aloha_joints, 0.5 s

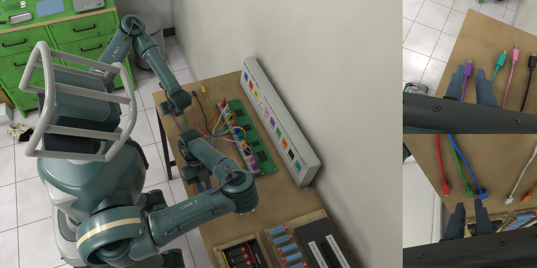R joints 99 0 -115 106 -85 98 6, 329 -65 49, 7 -57 -82, 99 13 0, 17. L joints 104 55 -127 129 -105 100 -8, 318 338 50, -8 57 -82, 99 14 0, 20. Torso joints 340. Base. Camera 155 -513 1112, 19 53 -82, 94 -33 0
[1.809, 0.963, -2.211, 2.247, -1.838, 1.745, -0.135, 0.18, 1.722, 0.003, -2.013, 1.853, -1.478, 1.714, 0.100, 0.15, 0.340, 0.000, 0.000, 0.000]

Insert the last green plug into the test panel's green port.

[1.762, 0.967, -2.236, 2.218, -1.887, 1.712, -0.136, 0.18, 1.704, 0.017, -2.047, 1.864, -1.519, 1.691, 0.087, 0.15, 0.340, 0.000, 0.000, 0.000]
